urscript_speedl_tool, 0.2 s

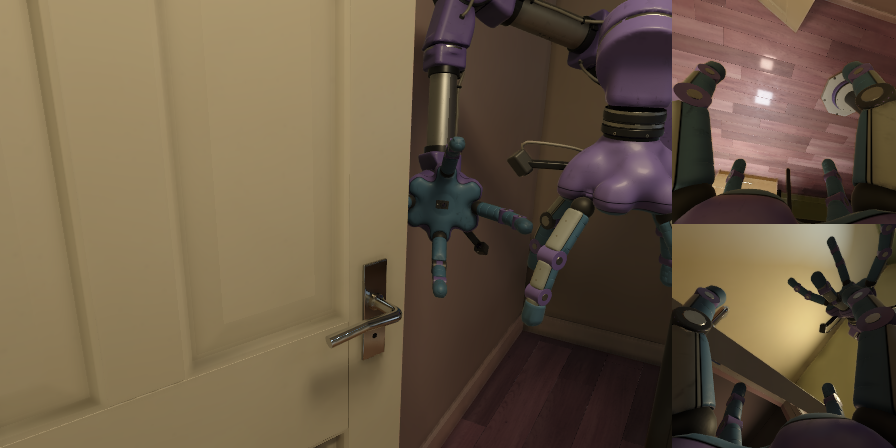R 165 287 846, -11 -11 -99, 8 -99 10, 195, tips 0 -109 179, 109 0 179, 0 110 179, -109 0 179. L 310 302 631, 0 100 0, -44 0 90, 195, tips 0 110 179, 110 0 179, 0 -110 179, -110 0 179. Camera 1404, 0 33 94, 100 0 0

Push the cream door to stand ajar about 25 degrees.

speedl(in_tool([0.068, 0.004, 0.053, 0.06, 0.19, 0.02]), a=5) # right
rq_move(0) # right
set_thumb([0.000, 0.000, 0.000]) # right
set_index([0.000, 0.000, 0.000]) # right
set_middle([0.000, 0.000, 0.000]) # right
set_ring([0.000, 0.000, 0.000]) # right
speedl(in_tool([0.000, 0.000, 0.000, 0.00, 0.00, 0.00]), a=5) # left
rq_move(0) # left
set_thumb([0.000, 0.000, 0.000]) # left
set_index([0.000, 0.000, 0.000]) # left
set_middle([0.000, 0.000, 0.000]) # left
set_ring([0.000, 0.000, 0.000]) # left
